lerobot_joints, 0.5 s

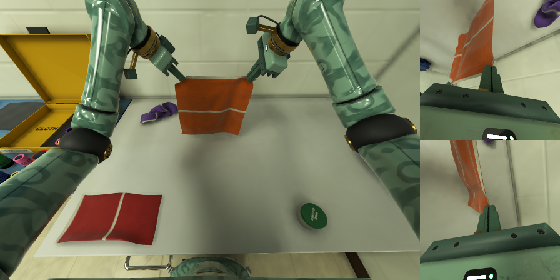R joints 84 23 -40 87 102 -123 -8, 637 -136 1093, 45 30 -84, 88 1 47, 2. L joints 76 10 -22 86 96 -132 -149, 637 99 1092, 43 -43 -79, 80 59 12, 2. Torso joints 270. Base. Head 0 49. Camera 173 0 1302, 66 0 -75, 0 -100 0
{"right_j1.pos": 84.3, "right_j2.pos": 23.4, "right_j3.pos": -39.7, "right_j4.pos": 87.0, "right_j5.pos": 102.1, "right_j6.pos": -122.9, "right_j7.pos": -7.6, "right_grip.pos": 2, "left_j1.pos": 76.0, "left_j2.pos": 10.4, "left_j3.pos": -22.4, "left_j4.pos": 86.5, "left_j5.pos": 96.3, "left_j6.pos": -132.0, "left_j7.pos": -148.6, "left_grip.pos": 2, "t1.pos": 269.6, "forward.pos": 0.0, "left.pos": 0.0, "turn_left.pos": 0.0, "pan.pos": 0.0, "tilt.pos": 48.7}

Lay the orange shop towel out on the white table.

{"right_j1.pos": 78.7, "right_j2.pos": 25.2, "right_j3.pos": -39.8, "right_j4.pos": 92.3, "right_j5.pos": 98.1, "right_j6.pos": -119.7, "right_j7.pos": -8.4, "right_grip.pos": 0, "left_j1.pos": 69.7, "left_j2.pos": 10.3, "left_j3.pos": -21.4, "left_j4.pos": 90.8, "left_j5.pos": 92.1, "left_j6.pos": -130.1, "left_j7.pos": -151.0, "left_grip.pos": 1, "t1.pos": 269.2, "forward.pos": 0.0, "left.pos": -0.1, "turn_left.pos": 0.0, "pan.pos": -0.1, "tilt.pos": 48.6}
